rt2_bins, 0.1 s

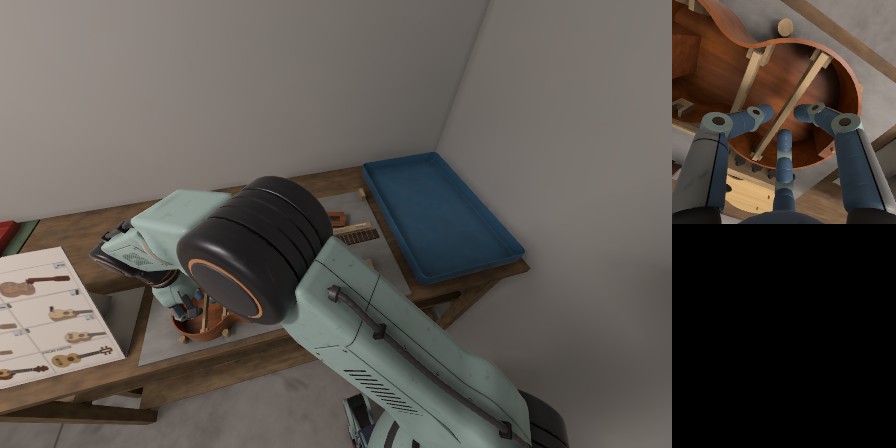R 369 450 68, 2 -8 -100, 2 100 -8, 26, tips 0 -21 147, 18 11 147, -18 11 146. Base. Camera 48 190 667, 62 -16 -77, -26 -97 0

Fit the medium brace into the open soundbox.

0 128 128 133 128 128 128 207 128 128 128 128 128 128 128 128 128 128 128 128
